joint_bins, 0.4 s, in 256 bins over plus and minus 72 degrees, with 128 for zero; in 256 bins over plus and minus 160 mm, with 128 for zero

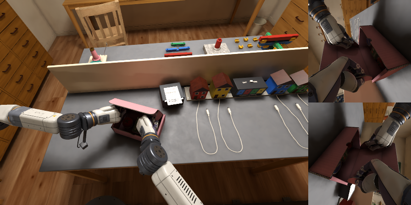R joints 84 66 -78 122 -129 45 159, 593 -223 125, 78 -25 -58, 31 95 1, 0, tips 16 40 123, 22 53 125, 6 53 123, -10 42 57, -22 41 52. L joints 96 25 -92 109 38 -57 5, 603 -42 125, 80 15 -58, -19 98 0, 0, tips 15 -36 123, 26 -48 124, 5 -50 122, -10 -41 58, -22 -40 52. Torso joints 523. Base. Camera 335 -335 696, 51 21 -83, 30 -95 -5

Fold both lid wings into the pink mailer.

114 130 131 138 98 131 144 7 126 107 136 130 142 133 128 135 129 128 128 128 128 128 128 121 127 124 136 105 118 138 0 128 128 128 128 127 129 128 126 129 128 128 128 128 128 128 128 128 128 128
